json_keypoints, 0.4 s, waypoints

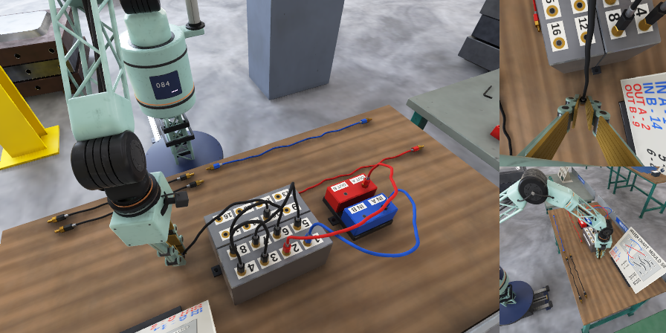R 974 -160 52, 3 10 -99, 94 -35 0, 16. Base. Camera 1355 -116 721, -63 26 -73, 41 91 -3
{"arm": {"points": [970.3, -172.4, 171.7, 957.2, -154.1, 52.5, 991.1, -166.8, 52.3]}, "base": [0.0, 0.0, 0.000]}

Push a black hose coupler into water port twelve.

{"arm": {"points": [965.0, -146.4, 260.8, 977.9, -100.9, 150.1, 995.4, -110.5, 150.0]}, "base": [-0.1, 0.0, 0.000]}
